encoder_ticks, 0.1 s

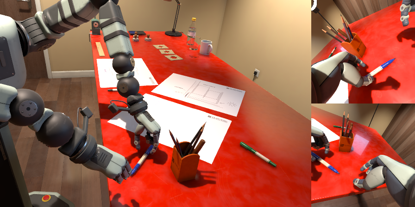R joints 112 16 52 90 25 7 -12, 586 18 81, -6 41 -91, 99 14 0, 17, tips 12 19 104, 13 59 105, 5 37 63, -9 34 56. L joints 128 18 14 105 6 14 0, 571 169 40, 4 -29 -96, -99 -13 0, 21, tips 12 -16 104, 12 -63 105, 5 -36 62, -8 -34 55. Torso joints 784. Camera 845 -316 525, -40 77 -50, 87 50 7
3327,2229,2643,3078,2328,2125,1914,17,12,19,104,13,59,105,5,37,63,-9,34,56,3500,2257,2212,3247,2111,2210,2043,21,12,-16,104,12,-63,105,5,-36,62,-8,-34,55,784

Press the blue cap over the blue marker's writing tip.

3308,2151,2663,3050,2359,2160,1978,17,12,19,104,13,59,105,5,37,63,-9,34,55,3479,2353,2187,3239,1993,2191,1968,21,12,-16,104,13,-63,105,5,-36,62,-8,-34,55,784
